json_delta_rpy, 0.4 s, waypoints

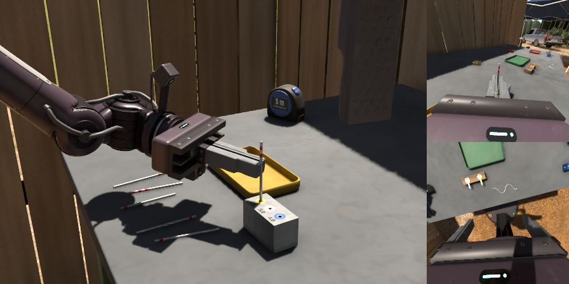R 306 34 312, 0 0 -100, 0 -100 0, 110. L 375 478 88, 71 -70 -11, -70 -71 0, 2. Camera 196 -97 382, 20 90 -40, 97 -23 -3

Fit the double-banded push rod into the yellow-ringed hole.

{"right": {"position": {"x": 0.1, "y": 0.6, "z": -0.1}, "rotation": {"roll": 0.1, "pitch": 0.0, "yaw": 0.0}}, "left": {"position": {"x": -0.1, "y": -0.2, "z": -9.0}, "rotation": {"roll": 0.1, "pitch": 0.0, "yaw": 0.0}, "grip": 0.00}}
